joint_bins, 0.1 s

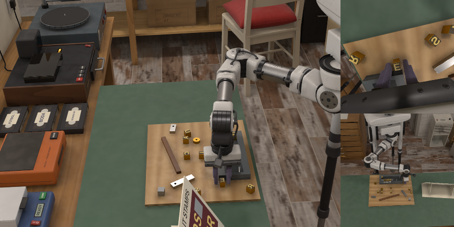R joints 58 91 -90 125 -89 89 -10, 636 32 33, 0 0 -100, 97 -24 0, 28. Torso joints 625. Base. Camera 1080 1266 1150, -19 -81 -55, -96 26 -5

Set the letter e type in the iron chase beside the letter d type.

128 128 128 128 128 128 128 1 128 128 128 128
